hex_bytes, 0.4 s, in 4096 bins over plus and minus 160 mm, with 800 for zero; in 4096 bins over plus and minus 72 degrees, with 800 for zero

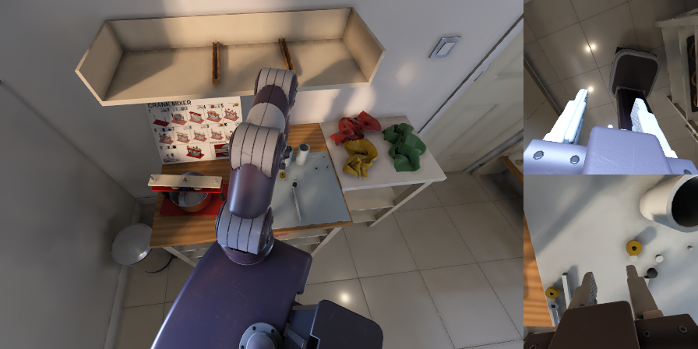R 58 781 525, -1 100 0, 94 1 34, 42. L -393 604 -171, 0 100 0, 40 0 92, 60. Base. Head -67 58. Camera 897, 0 85 53, 100 0 0

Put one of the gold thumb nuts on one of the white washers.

8249FE9EA8067FB8298E07FC7FE7FF8008008005C9800800800800800
